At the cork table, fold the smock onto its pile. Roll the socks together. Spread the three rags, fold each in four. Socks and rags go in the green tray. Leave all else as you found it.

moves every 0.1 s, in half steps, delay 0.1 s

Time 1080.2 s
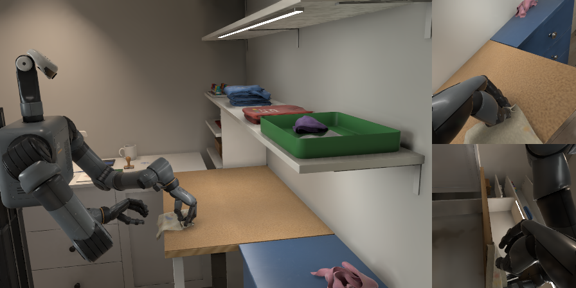C512 R420652615588547504524448582018t516529624i525564624m506564625r486564621e403625511 L462649597489599499401489505000t517461623i524448625m506448624r487452621e376622655

L506494506
L507494509
L509496511
L509498511
L511500511502496502500
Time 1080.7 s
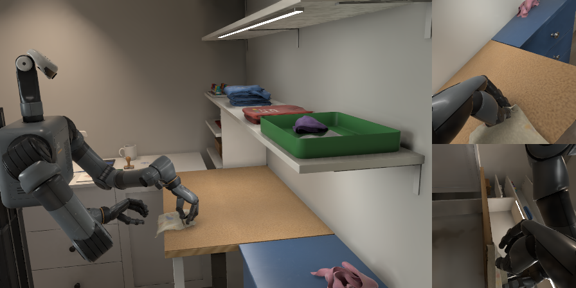C512 R420652615588547504524448582018t516529624i525564624m506564625r486564621e403625511 L464648599489599499401489505000t517461623i524448625m506448624r487452621e377621655

L511500511502492502500
L511500509500490504500
L512500507500488504500
L512500507502486504500
L509500509502486506500
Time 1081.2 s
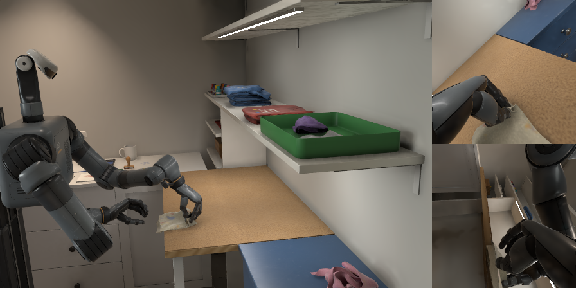C512 R420652615588547504524448582018t516529624i525564624m506564625r486564621e403625511 L467648602486599499401486496000t517461623i524448625m506448624r487452621e379620654

L509500509502488506500
L508500505500490502500
L504500502500494502500
hold
hold
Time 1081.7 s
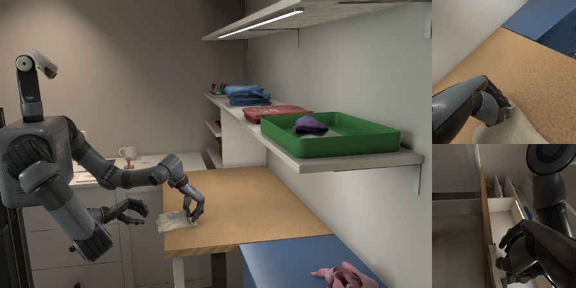C512 R420652615588547504524448582018t516529624i525564624m506564625r486564621e403625511 L469648603482598498402482487000t516461623i524448625m506448624r487452621e382620652

hold
L496502500
L492502499500502502500
L490502497
L490504497500502502500
L490504499
